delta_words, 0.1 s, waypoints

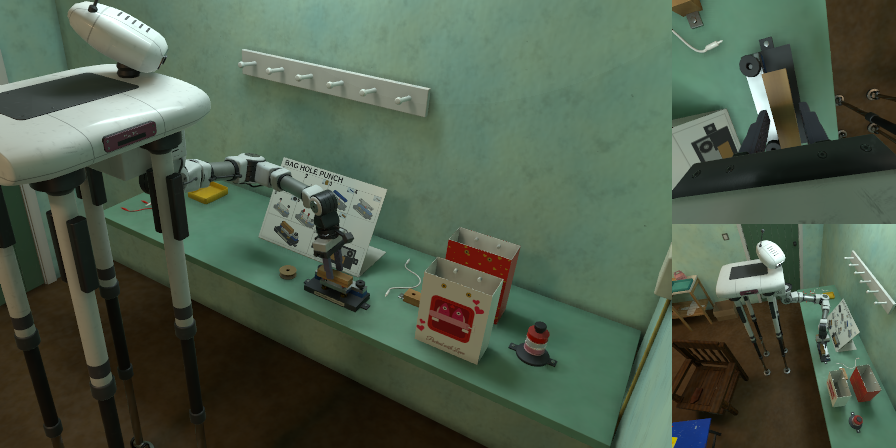R 39 977 1421, 18 98 -10, -54 1 -84, 42. Base. Camera 1834, 2 50 87, 100 -4 0

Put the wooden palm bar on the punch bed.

R left 17 up 35 ccw 1 open 18 B500500500
